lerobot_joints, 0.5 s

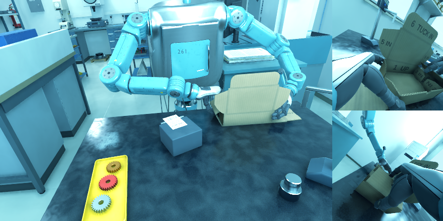R joints 57 32 -77 105 84 -24 -34, 414 63 62, 6 51 -86, 11 85 51, 52, tips 15 1 124, 15 92 125, 6 43 76. L joints 7 60 -24 95 142 -36 -25, 439 250 40, -9 -91 -41, -100 10 0, 96, tips 15 22 117, 21 -118 117, 4 -115 121. Torso joints 245. Base. Camera 1129 -250 477, -87 9 -48, 15 99 -8
{"right_j1.pos": 56.8, "right_j2.pos": 32.4, "right_j3.pos": -76.6, "right_j4.pos": 105.4, "right_j5.pos": 83.7, "right_j6.pos": -24.3, "right_j7.pos": -34.1, "right_grip.pos": 54, "right_thumb_x.pos": 14.7, "right_thumb_y.pos": 0.6, "right_thumb_z.pos": 124.0, "right_index_x.pos": 15.2, "right_index_y.pos": 92.1, "right_index_z.pos": 125.1, "right_middle_x.pos": 6.4, "right_middle_y.pos": 43.0, "right_middle_z.pos": 76.3, "left_j1.pos": 7.5, "left_j2.pos": 60.0, "left_j3.pos": -24.3, "left_j4.pos": 94.8, "left_j5.pos": 141.7, "left_j6.pos": -36.2, "left_j7.pos": -25.2, "left_grip.pos": 100, "left_thumb_x.pos": 15.1, "left_thumb_y.pos": 21.6, "left_thumb_z.pos": 117.5, "left_index_x.pos": 20.7, "left_index_y.pos": -117.8, "left_index_z.pos": 117.2, "left_middle_x.pos": 4.0, "left_middle_y.pos": -114.9, "left_middle_z.pos": 120.5, "t1.pos": 245.1, "forward.pos": 0.0, "left.pos": 0.0, "turn_left.pos": 0.0}

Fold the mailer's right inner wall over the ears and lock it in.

{"right_j1.pos": 42.9, "right_j2.pos": 31.0, "right_j3.pos": -63.1, "right_j4.pos": 102.4, "right_j5.pos": 110.2, "right_j6.pos": -25.3, "right_j7.pos": -69.1, "right_grip.pos": 53, "right_thumb_x.pos": 15.7, "right_thumb_y.pos": 2.0, "right_thumb_z.pos": 124.4, "right_index_x.pos": 15.3, "right_index_y.pos": 91.8, "right_index_z.pos": 125.0, "right_middle_x.pos": 6.4, "right_middle_y.pos": 43.7, "right_middle_z.pos": 74.6, "left_j1.pos": 7.6, "left_j2.pos": 60.0, "left_j3.pos": -24.4, "left_j4.pos": 94.8, "left_j5.pos": 141.6, "left_j6.pos": -36.3, "left_j7.pos": -25.2, "left_grip.pos": 100, "left_thumb_x.pos": 15.5, "left_thumb_y.pos": 18.5, "left_thumb_z.pos": 118.9, "left_index_x.pos": 20.8, "left_index_y.pos": -116.0, "left_index_z.pos": 118.1, "left_middle_x.pos": 4.5, "left_middle_y.pos": -112.3, "left_middle_z.pos": 121.1, "t1.pos": 245.1, "forward.pos": 0.0, "left.pos": 0.1, "turn_left.pos": 0.0}
